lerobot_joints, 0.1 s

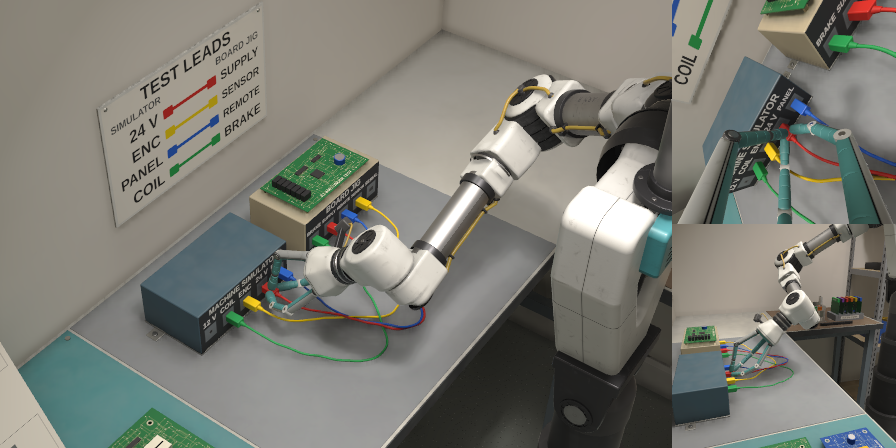R joints 56 31 -108 105 -2 -74 -75, 599 -45 51, 74 -1 -67, -67 -1 -74, 7, tips 0 1 196, 12 10 199, -11 8 199. Torso joints 472. Base. Camera -284 1001 1407, 44 -61 -66, -81 -59 1
{"j1.pos": 55.8, "j2.pos": 31.2, "j3.pos": -107.8, "j4.pos": 105.1, "j5.pos": -1.7, "j6.pos": -73.9, "j7.pos": -75.0, "grip.pos": 4, "thumb_x.pos": 0.0, "thumb_y.pos": 0.9, "thumb_z.pos": 196.4, "index_x.pos": 11.7, "index_y.pos": 9.6, "index_z.pos": 198.7, "middle_x.pos": -10.8, "middle_y.pos": 7.9, "middle_z.pos": 199.0, "t1.pos": 471.8, "forward.pos": 0.0, "left.pos": 0.0, "turn_left.pos": 0.0}

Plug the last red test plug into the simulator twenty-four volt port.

{"j1.pos": 55.7, "j2.pos": 31.0, "j3.pos": -107.8, "j4.pos": 104.4, "j5.pos": -2.0, "j6.pos": -73.7, "j7.pos": -74.8, "grip.pos": 0, "thumb_x.pos": 0.0, "thumb_y.pos": 0.8, "thumb_z.pos": 196.4, "index_x.pos": 8.7, "index_y.pos": 8.6, "index_z.pos": 197.7, "middle_x.pos": -7.4, "middle_y.pos": 7.3, "middle_z.pos": 198.0, "t1.pos": 471.8, "forward.pos": 0.0, "left.pos": 0.0, "turn_left.pos": 0.0}
